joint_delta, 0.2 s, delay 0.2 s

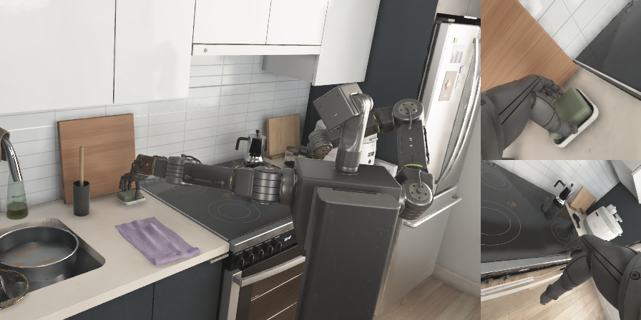R joints 130 11 -116 116 81 -66 106, 450 34 1122, 0 0 -100, 100 0 0, 81, tips 13 -10 103, 18 89 104, 3 90 105, -11 90 102, -24 88 86. L joints 74 62 -95 36 84 -31 23, 570 688 945, 9 8 -99, -77 -62 -12, 61, tips 13 -2 105, 18 -76 106, 3 -76 105, -10 -77 102, -23 -76 91. Torso joints 778. Camera -1170 345 1739, 94 -4 -33, 0 -99 11

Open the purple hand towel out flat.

R500500500501500500501500 L543540492568452465540499t500500500i500500500m500500500r500501500l500498499
